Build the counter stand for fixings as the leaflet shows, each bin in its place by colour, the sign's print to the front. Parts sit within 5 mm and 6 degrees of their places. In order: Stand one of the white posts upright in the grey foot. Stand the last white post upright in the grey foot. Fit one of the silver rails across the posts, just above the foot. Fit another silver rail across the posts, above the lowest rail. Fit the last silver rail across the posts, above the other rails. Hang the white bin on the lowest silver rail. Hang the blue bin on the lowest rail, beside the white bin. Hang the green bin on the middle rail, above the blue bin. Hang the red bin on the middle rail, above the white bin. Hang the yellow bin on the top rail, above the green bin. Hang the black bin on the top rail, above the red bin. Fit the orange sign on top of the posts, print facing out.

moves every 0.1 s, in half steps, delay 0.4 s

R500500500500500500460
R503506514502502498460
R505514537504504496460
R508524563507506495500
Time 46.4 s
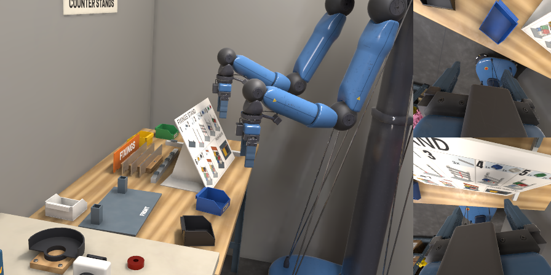C518 R523614691500600500494500600094e597580708 L541625590500600500494500600094e617585605

R512534587511508491500
R519540600513508489500
R527540603513508489500
R531538601511510487500
R535536600509508487466
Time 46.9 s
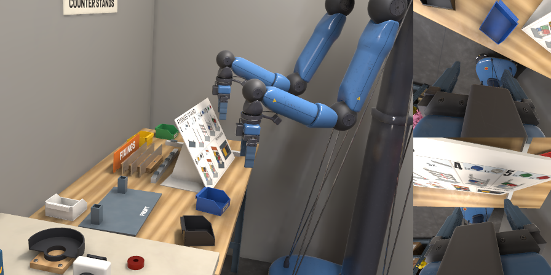C518 R525620704505600505499495600094e598581712 L541626590500600500494500600094e617585605

R533534601507508487500
R529532601503508484500
R507524595495506487500
R478514588484504495500
R463504571482504502500
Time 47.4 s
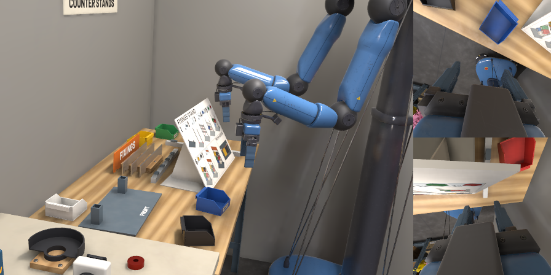C518 R533631733518598513506486599046e602582719 L541625590500600500494500600094e617585605

R465498551487502505500
R477496528494500503500
R491496509498500502500
R500498500
hold
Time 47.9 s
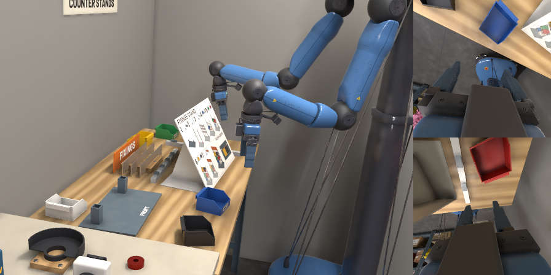C518 R529634753523597502509496599046e593578728 L541625590500600500494500600094e617585605

hold
B501500500
B505499500
B510497500
L498500500 B516495500
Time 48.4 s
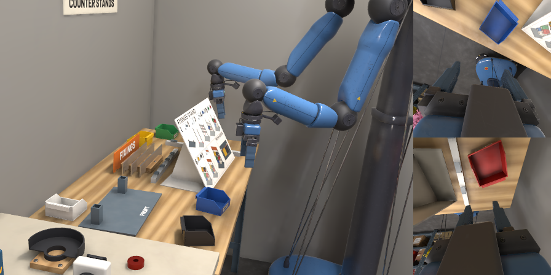C518 R527634756522598500509498600046e590576731 L541625590500600500494500600094e617585605

B520494500
B524494500
B527493500
B530492500
B532492500
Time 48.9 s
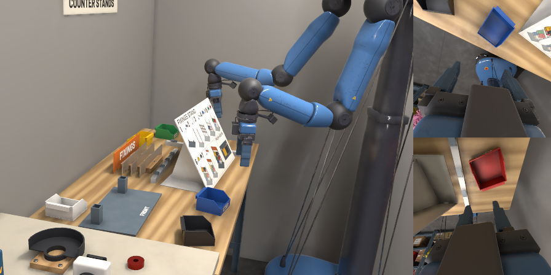C518 R521634757522598500509498600046e584576732 L535625591500600500494500600094e611585606

B533491500
B534491500
B534491500
B533491500
B531491500
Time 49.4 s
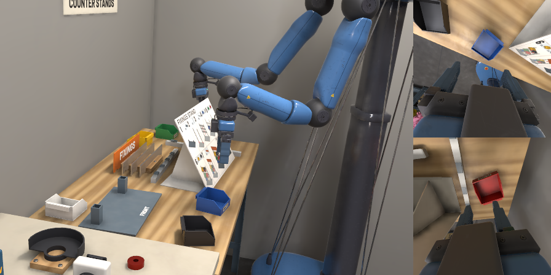C518 R504634761522598500509498600046e567576735 L517625595500600500494500600094e594585610

B530492500
B527493500
B523494500
B518495500
B514496500
